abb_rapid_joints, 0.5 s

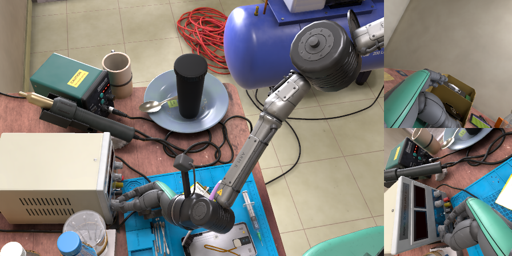R joints 36 44 -63 53 6 -67 -134, 495 -581 62, 71 -63 -30, -66 -47 -58, 4, tips 15 33 124, 16 60 125, 6 44 74, -10 41 66, -22 39 59. L joints 6 26 -37 92 35 15 54, 502 21 209, 42 -89 -19, -86 -32 -41, 96, tips 15 12 123, 21 -106 124, 4 -106 125, -13 -107 122, -28 -104 102. Torso joints 374. Camera 700 -223 855, -45 -39 -80, -68 73 3
T_ROB_R: MoveAbsJ [36.3,43.8,-62.5,53.2,6.4,-67.3,-134.4], vmax, fine, tool0;
T_ROB_R: g_MoveTo 4.0;
T_ROB_R: Set_thumb [15.4,32.9,124.1];
T_ROB_R: Set_index [15.9,60.1,125.1];
T_ROB_R: Set_middle [6.0,43.8,73.9];
T_ROB_R: Set_ring [-10.1,40.6,65.6];
T_ROB_R: Set_little [-21.7,38.7,59.3];
T_ROB_L: MoveAbsJ [6.4,26.3,-37.0,91.6,34.8,15.4,53.5], vmax, fine, tool0;
T_ROB_L: g_MoveTo 96.0;
T_ROB_L: Set_thumb [15.0,12.0,123.1];
T_ROB_L: Set_index [21.1,-105.6,124.2];
T_ROB_L: Set_middle [4.0,-106.2,125.3];
T_ROB_L: Set_ring [-12.6,-106.9,121.5];
T_ROB_L: Set_little [-28.1,-104.4,102.2];
Set_torso [374.2];

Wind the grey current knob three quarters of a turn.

T_ROB_R: MoveAbsJ [33.7,47.0,-59.9,57.9,7.7,-63.1,-128.4], vmax, fine, tool0;
T_ROB_R: g_MoveTo 0.0;
T_ROB_R: Set_thumb [18.0,55.3,116.3];
T_ROB_R: Set_index [19.6,37.9,116.6];
T_ROB_R: Set_middle [6.0,43.8,70.9];
T_ROB_R: Set_ring [-10.1,40.6,62.6];
T_ROB_R: Set_little [-20.7,39.7,56.3];
T_ROB_L: MoveAbsJ [6.3,26.3,-37.0,91.7,34.8,15.4,53.5], vmax, fine, tool0;
